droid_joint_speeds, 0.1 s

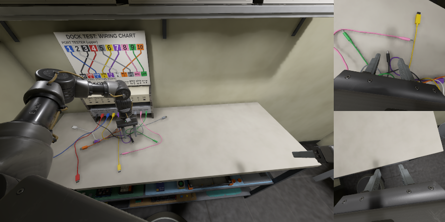R joints 128 71 -124 128 -64 -4 -55, 473 -400 244, 41 14 -90, 34 -94 1, 50. L joints 91 43 -118 86 -70 24 162, 469 354 58, -33 -19 -93, -51 86 0, 50. Torso joints 815. Base. Camera 130 24 655, 70 21 -69, 29 -96 0

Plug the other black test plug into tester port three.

[-0.01, -0.01, 0.00, -0.01, 0.01, 0.00, 0.00, 0.54, -0.16, -0.04, 0.06, -0.29, -0.03, 0.38, 0.09, 0.81, 0.000, 0.000, 0.000, 0.00]
